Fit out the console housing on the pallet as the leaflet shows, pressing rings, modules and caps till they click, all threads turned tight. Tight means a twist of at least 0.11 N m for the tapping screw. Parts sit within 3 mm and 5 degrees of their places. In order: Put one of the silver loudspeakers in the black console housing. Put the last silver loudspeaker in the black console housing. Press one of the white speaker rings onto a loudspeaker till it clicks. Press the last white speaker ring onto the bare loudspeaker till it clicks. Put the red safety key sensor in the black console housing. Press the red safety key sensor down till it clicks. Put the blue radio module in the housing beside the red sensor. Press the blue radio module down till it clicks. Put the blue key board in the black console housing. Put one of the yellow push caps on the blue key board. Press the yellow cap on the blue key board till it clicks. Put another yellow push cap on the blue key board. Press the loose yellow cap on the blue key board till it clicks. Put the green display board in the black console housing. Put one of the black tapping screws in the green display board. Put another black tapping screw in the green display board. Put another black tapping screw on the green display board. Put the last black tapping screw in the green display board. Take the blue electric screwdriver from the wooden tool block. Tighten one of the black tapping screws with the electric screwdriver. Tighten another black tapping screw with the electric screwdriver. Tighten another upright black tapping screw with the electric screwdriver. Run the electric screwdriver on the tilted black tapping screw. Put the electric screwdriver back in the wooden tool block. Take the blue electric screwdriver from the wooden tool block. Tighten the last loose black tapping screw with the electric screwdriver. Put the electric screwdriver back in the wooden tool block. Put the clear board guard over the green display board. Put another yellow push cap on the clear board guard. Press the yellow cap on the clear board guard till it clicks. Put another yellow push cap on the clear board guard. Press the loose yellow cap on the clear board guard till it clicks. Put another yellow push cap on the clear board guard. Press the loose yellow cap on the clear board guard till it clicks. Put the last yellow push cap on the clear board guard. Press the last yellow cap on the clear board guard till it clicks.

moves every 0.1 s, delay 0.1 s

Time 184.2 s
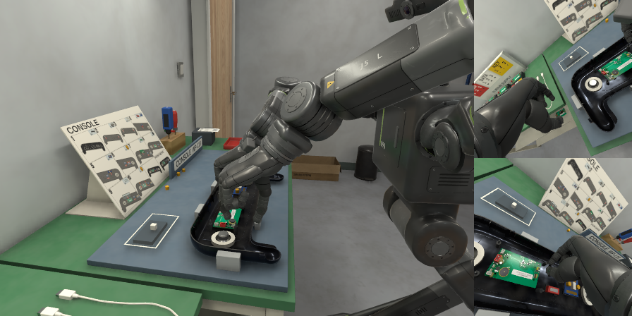C520 R496590430498600502406498533000t515537625i516556626m506544572r490540565l479539558e546527495 L506568360500600500598500483025t515481625i515426626m507456574r490460566l479461560e580483307

R500514499
hold
R501499501
hold
hold
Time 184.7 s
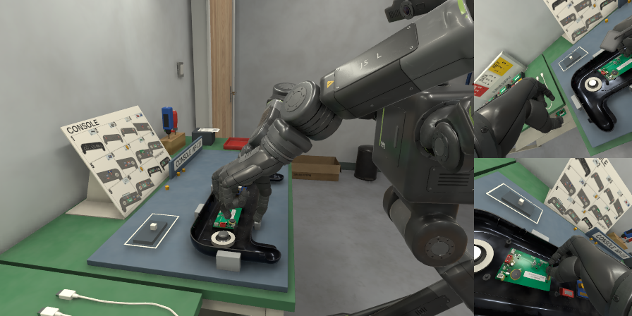C520 R495597427498600502406497534000t515537625i516556626m506544572r490540565l479539558e545531491 L506568361500600500598500483025t515481625i515426626m507456574r490460566l479461560e580483307

hold
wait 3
R502498502
hold
hold
hold
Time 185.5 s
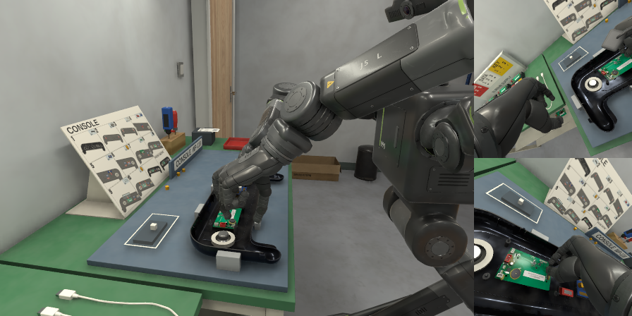C520 R495597427498600502406497534000t515537625i516556626m506544572r490540565l479539558e545531492 L506568360500600500598500483025t515481625i515426626m507456574r490460566l479461560e580483307

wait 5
R502501502499500499500
R502502502498500498500
R502502502498500498500
R501501501
hold
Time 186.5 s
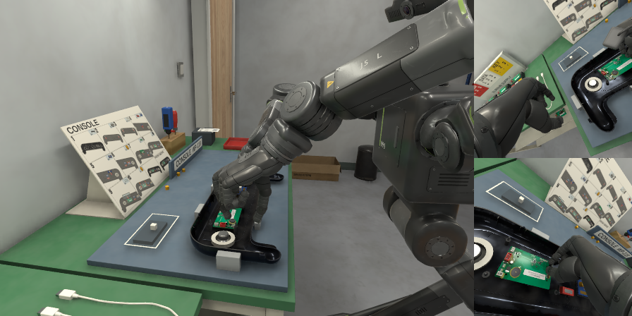C520 R496598428500600500406500534000t515537625i516556626m506544572r490540565l479539558e545532493 L506568361500600500598500483025t515481625i515426626m507456574r490460566l479461560e580483307

hold
R501499501
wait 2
R501500501
hold
R501501501
hold
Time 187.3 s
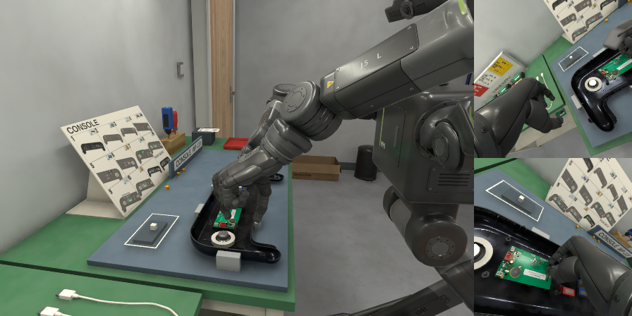C520 R495599428500600500406500534000t515537625i516556626m506544572r490540565l479539558e546532493 L506568360500600500598500483025t515481625i515426626m507456574r490460566l479461560e580483307

R501500501
hold
hold
hold
hold
hold
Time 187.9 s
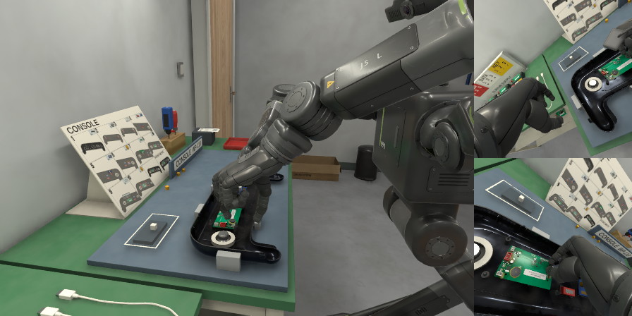C520 R495599428500600500406500534000t515537625i516556626m506544572r490540565l479539558e546532493 L506568360500600500598500483025t515481625i515426626m507456574r490460566l479461560e580483307

R501498501
R501497501
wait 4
R501498500
hold
R501500500
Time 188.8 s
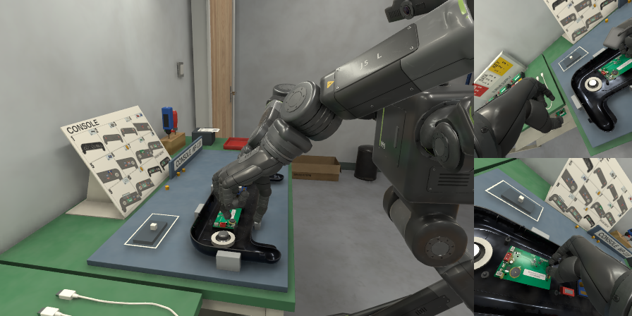C520 R495598428500600500406500534000t515537625i516556626m506544572r490540565l479539558e546532493 L506568360500600500598500483025t515481625i515426626m507456574r490460566l479461560e580483307

R501502500
hold
hold
hold
hold
hold
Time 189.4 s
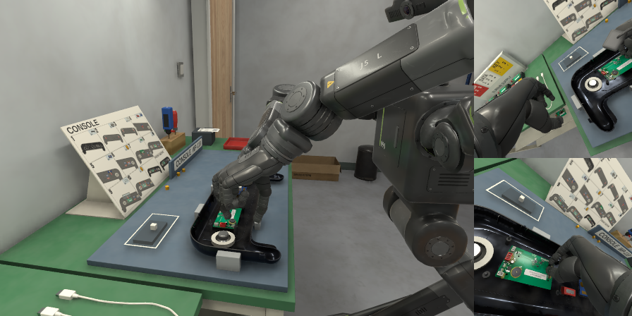C520 R495599427500600500406500534000t515537625i516556626m506544572r490540565l479539558e545532492 L506568360500600500598500483025t515481625i515426626m507456574r490460566l479461560e580483307

R501499501
hold
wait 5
Rt500502500i500499500
Rt499500500i500499500
Rt500499500i500501500
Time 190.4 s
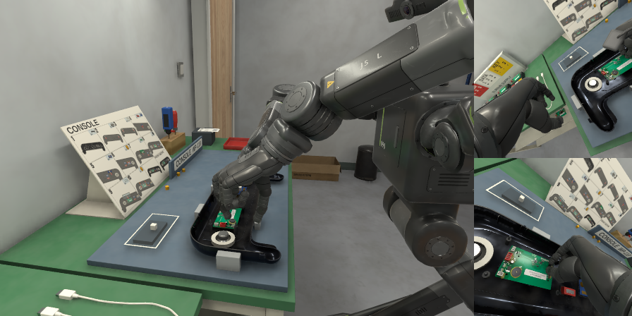C520 R495599427500600500406500534000t515537625i516557626m506544572r490540565l479539558e545532492 L506568360500600500598500483025t515481625i515426626m507456574r490460566l479461560e580483307

Rt500498500i500502500
Rt501497500i500503500
Rt500497500i499503500
Rt500495499i499504499m500500501r500500501
Rt500496499l500500501
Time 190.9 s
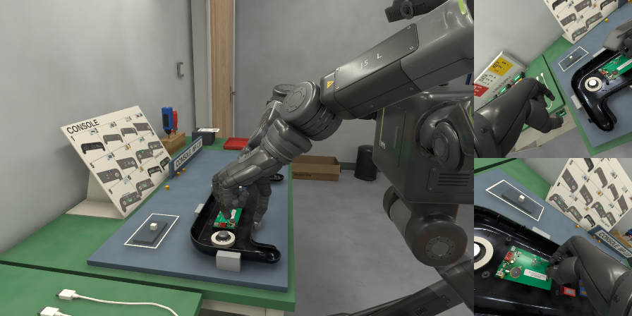C520 R495599428500600500406500534002t515534625i516559626m506544572r490540565l479539558e545532492 L506568360500600500598500483025t515481625i515426626m507456574r490460566l479461560e580483307

Rt500498499i500501500m500500501
Rt500501500m500500501
hold
hold
R501493501t501500500i500501500
R502482503
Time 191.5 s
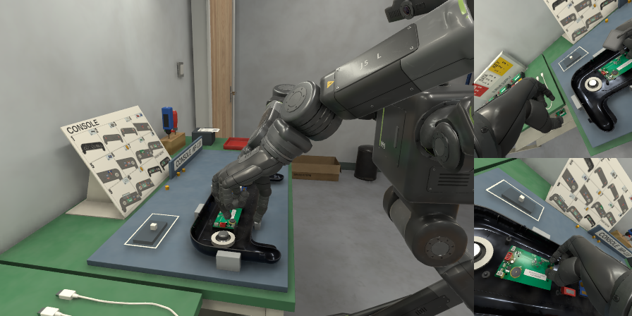C520 R495599428500600500406500534005t515533624i516561626m506544574r490540566l479539559e545532492 L506568360500600500598500483025t515481625i515426626m507456574r490460566l479461560e580483307

R504470511t500499500
R508463525500499500500
R512469540500498500500
R515482552500497500500
R517495558500497500500
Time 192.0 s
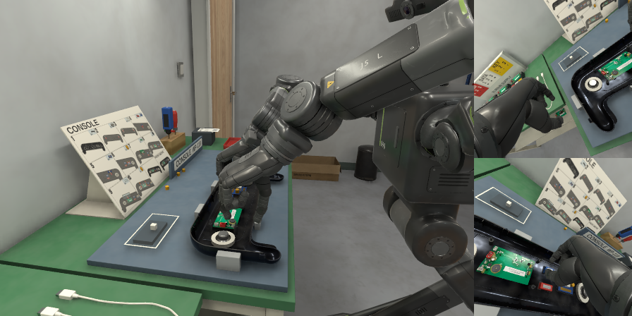C520 R499586438500600500405500532006t515532624i516562626m506544574r490540566l479539559e549525502 L506568360500600500598500483025t515481625i515426626m507456574r490460566l479461560e580483307

R518499560501497500500
R518500559501497500500
R518499559500497501500
R518499559500498501500
R518499559500498500500
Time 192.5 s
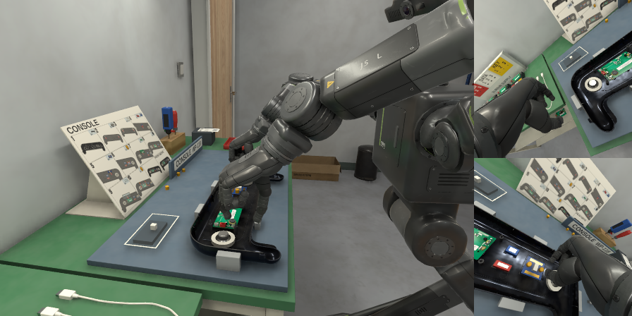C520 R507585468498600500404498527006t515532624i516562626m506544574r490540566l479539559e565524529 L506568360500600500598500483025t515481625i515426626m507456574r490460566l479461560e580483307

R517499559500497500500
R517500559500497500500
R517500559501497500500
R517499558501497500500
R517499558500497501500e556504521
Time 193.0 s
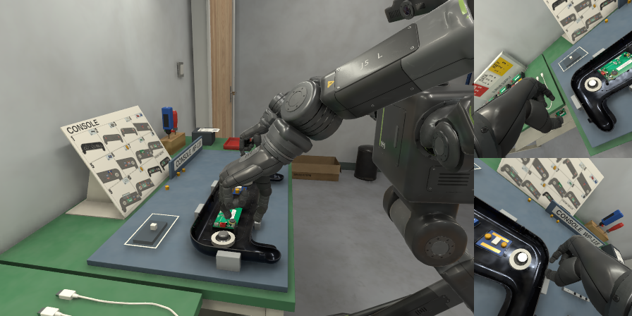C520 R515586497498600500403498522006t515532624i516562626m506544574r490540566l479539559e591527549 L506568361500600500598500483025t515481625i515426626m507456574r490460566l479461560e580483307

R517499559500497501500
R517502558500497500500
R516506556500498500500
R513513545500498500500
R507520526
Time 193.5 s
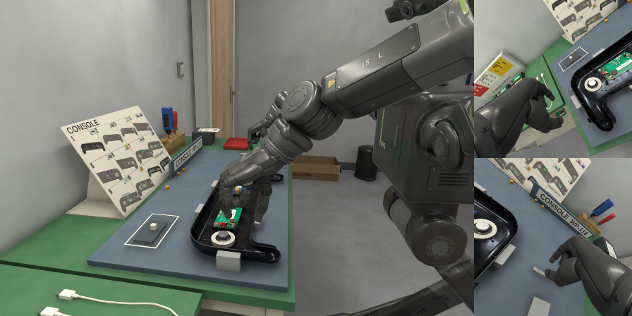C520 R524587526497600500402497518006t515532624i516562626m506544574r490540566l479539559e617531557 L506568361500600500598500483025t515481625i515426626m507456574r490460566l479461560e580483307

R502519509
R499510501
R499502499
hold
hold
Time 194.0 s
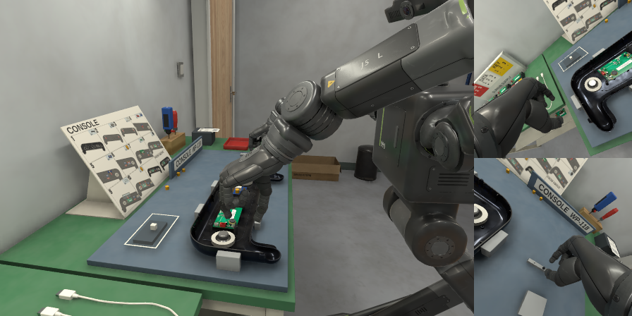C520 R525593530497600500401497517006t515532624i516562626m506544574r490540566l479539559e622533557 L506568361500600500598500483025t515481625i515426626m507456574r490460566l479461560e580483307

hold
hold
hold
R499499498
R498499498
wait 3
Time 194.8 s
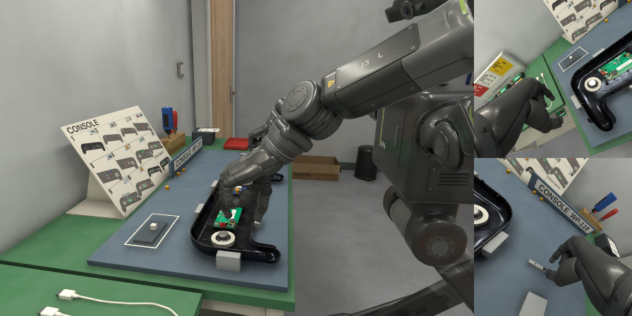C520 R524593530497600500401497517006t515532624i516562626m506544574r490540566l479539559e621533557 L506568361500600500598500483025t515481625i515426626m507456574r490460566l479461560e580483307

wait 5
R500506500
R501513501501500500500
R501517501
R501516501
R500511500
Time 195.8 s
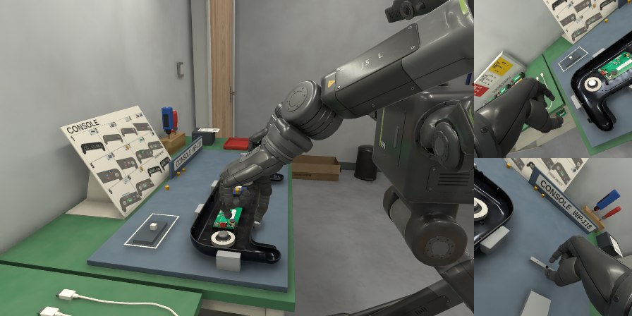C520 R524598530497600501401497517006t515532624i516562626m506544574r490540566l479539559e621533557 L506568361500600500598500483025t515481625i515426626m507456574r490460566l479461560e580483307

R500506500
R500501500500500501500
hold
R500499499
hold
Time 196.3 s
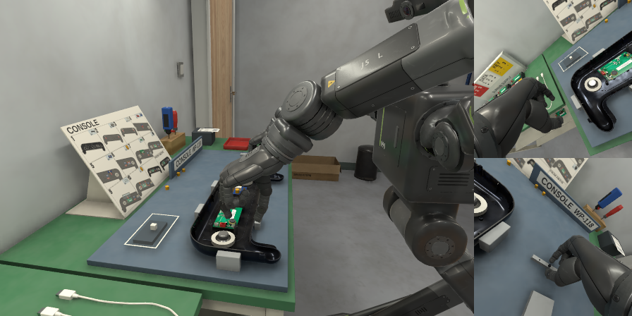C520 R524601530497600501402497517006t515532624i516562626m506544574r490540566l479539559e620534557 L506568361500600500598500483025t515481625i515426626m507456574r490460566l479461560e580483307

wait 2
Rt500505500i500494500
hold
Rt500505500i501494500
Rt500505500i501494500
Rt500501499i500498499
Rt500501499i500497498m500500499
